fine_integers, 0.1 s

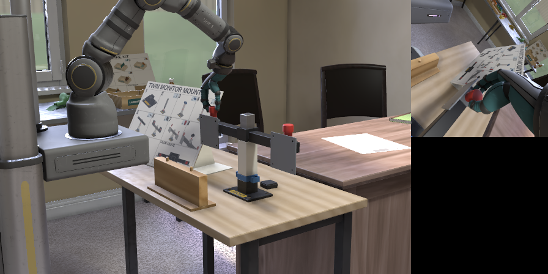R 454 13 231, 3 -21 -98, -11 97 -21, 22, tips 12 23 104, 20 57 105, 5 58 105. Base. Camera -487 -1387 514, 53 82 -22, 84 -55 -2
45392,1310,23071,-1812,30995,-3279,2197,1188,2256,10434,2030,5669,10530,545,5756,10488,0,0,0

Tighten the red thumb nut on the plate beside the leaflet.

45387,1265,23140,6748,30897,-3294,477,1690,5782,8740,1720,3815,9835,437,4061,9741,6,19,-1
